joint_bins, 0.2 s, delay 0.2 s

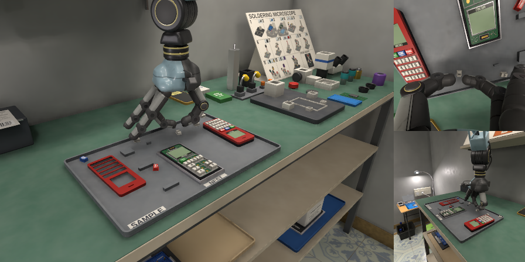R joints 69 84 32 87 -74 33 -44, 523 -473 28, -1 0 -100, 66 76 0, 12, tips 0 -20 158, 30 121 161, 0 16 160, -30 124 158. Torso joints 851. Camera 170 102 345, 41 -80 -44, -89 -46 0

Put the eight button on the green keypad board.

128 128 128 128 128 128 128 16 128 129 128 128 129 127 128 129 128 128 130 126 128
